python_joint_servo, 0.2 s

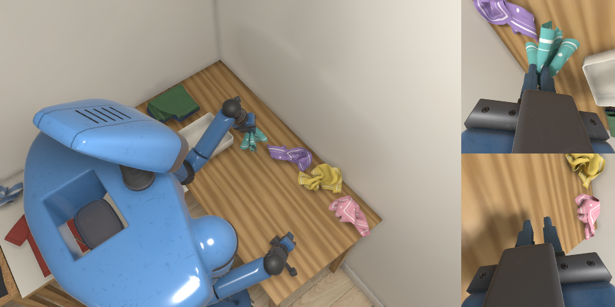R joints 16 -27 126 33 -65 -111, 404 -193 892, 64 33 -70, 76 -11 64, 20. L joints 6 15 113 6 -105 -135, 569 244 997, 39 -6 -92, -68 65 -33, 9. Torso joints 713. Base. Camera -26 -515 2378, 28 44 -85, 80 -60 -5
right.servo_j([0.273, -0.471, 2.192, 0.568, -1.140, -1.939])
right.gripper.move(0.020)
left.servo_j([0.100, 0.267, 1.965, 0.097, -1.838, -2.348])
left.gripper.move(0.009)
torso.move(0.713)
base.move(0.000, 0.000, 0.000)

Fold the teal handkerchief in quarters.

right.servo_j([0.273, -0.471, 2.192, 0.567, -1.140, -1.938])
left.servo_j([0.175, 0.270, 1.947, 0.127, -1.792, -2.272])
left.gripper.move(0.005)
